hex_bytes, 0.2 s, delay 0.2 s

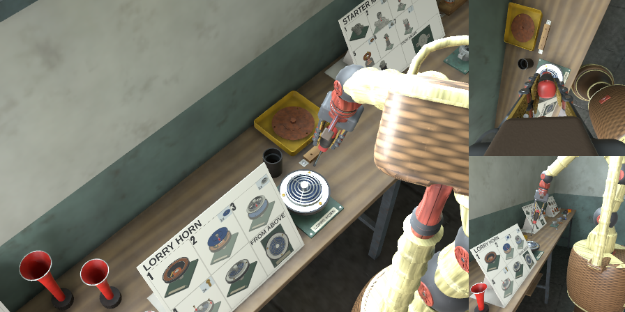R 149 1258 928, -14 97 19, 87 21 -44, 30. Base. Camera 1552, -6 82 58, 100 7 0

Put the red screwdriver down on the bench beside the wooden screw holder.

98472B87A9AE835A94FF4800800800
